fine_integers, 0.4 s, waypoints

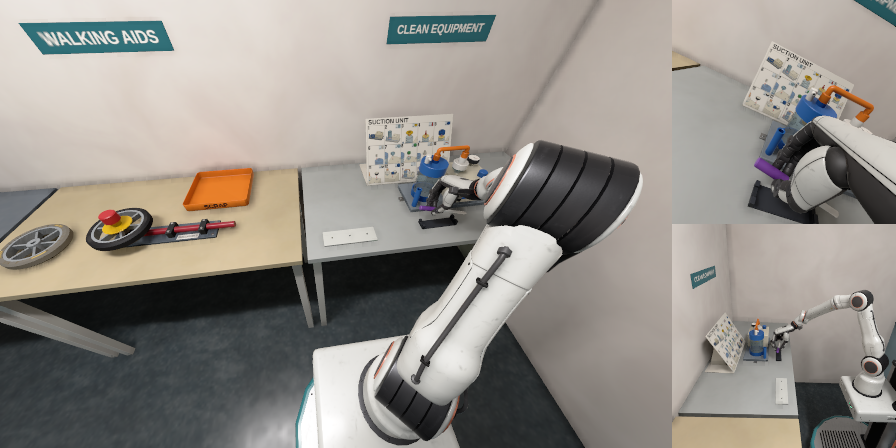R 595 -321 93, 14 16 -98, 98 -14 11, 12, tips 21 49 176, 34 82 178, 9 83 178, -14 58 82, -31 58 74. Base. Camera 20 144 691, 67 -9 -74, -14 -99 0
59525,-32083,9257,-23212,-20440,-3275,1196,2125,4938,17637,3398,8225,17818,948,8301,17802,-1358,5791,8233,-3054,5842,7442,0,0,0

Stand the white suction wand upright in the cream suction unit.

60420,-31987,12862,-24058,-17846,-7131,58,2336,7166,16904,3175,7142,17446,853,7207,17307,-1471,6005,7970,-3033,5898,7251,5,-5,0
